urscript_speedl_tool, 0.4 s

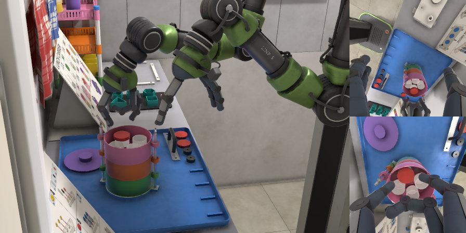R -129 563 1096, 2 100 0, 93 -2 36, 20, tips 0 -34 146, 12 29 147, -12 -22 98. L 42 455 929, 0 100 0, -84 0 -54, 126, tips 0 79 143, 12 -78 144, -12 -79 144. Base. Camera 761, 1 45 89, 100 -2 0

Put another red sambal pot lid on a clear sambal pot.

speedl(in_tool([0.185, -0.008, 0.040, -0.01, -0.01, 0.63]), a=5) # right
rq_move(214) # right
set_thumb([0.000, 0.000, 0.000]) # right
set_index([0.000, 0.000, 0.000]) # right
set_middle([0.000, 0.000, 0.000]) # right
speedl(in_tool([0.000, 0.000, 0.000, 0.00, 0.00, 0.00]), a=5) # left
rq_move(0) # left
set_thumb([0.000, 0.000, 0.000]) # left
set_index([0.000, 0.000, 0.000]) # left
set_middle([0.000, 0.000, 0.000]) # left
set_base([0.000, 0.000, 0.000])
